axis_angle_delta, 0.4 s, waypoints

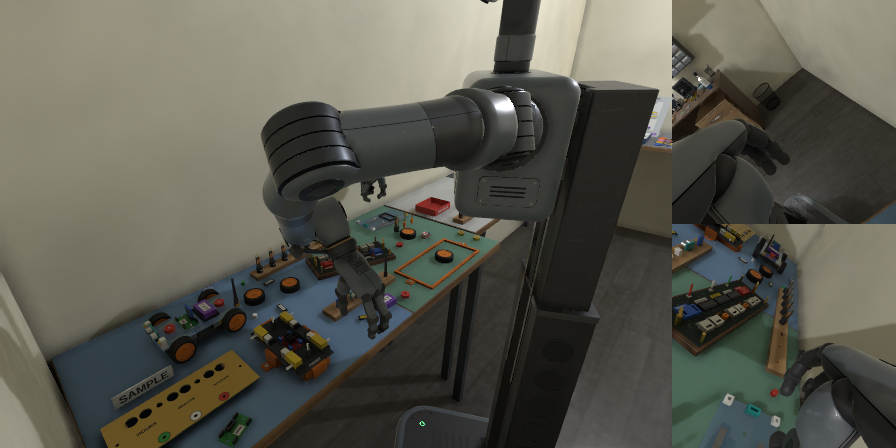R 401 -507 116, 0 1 -100, 72 70 1, 22, tips 18 20 109, 26 73 111, 6 44 73, -13 40 65. L 292 215 137, 1 0 -100, 87 -49 1, 70, tips 16 -4 123, 28 -90 125, 6 -90 124, -13 -41 66. Base. Camera 156 798 632, 27 -87 -42, -96 -28 -4

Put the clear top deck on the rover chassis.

right position: -3.5 -7.4 -8.2; rotation: -0.05 0.02 1.00 4.9; gripper: 3.1; thumb: 0.0 -0.7 0.0; index: 0.0 0.6 0.0; middle: 0.0 0.0 0.2; ring: 0.0 0.0 0.2
left position: -0.1 0.0 0.1; rotation: 0.11 0.97 0.20 0.4; gripper: 7.0; thumb: 0.0 0.0 0.0; index: 0.0 -0.1 0.0; middle: 0.0 0.0 0.0; ring: 0.0 0.0 0.0
base: 0.0 0.0 0.0
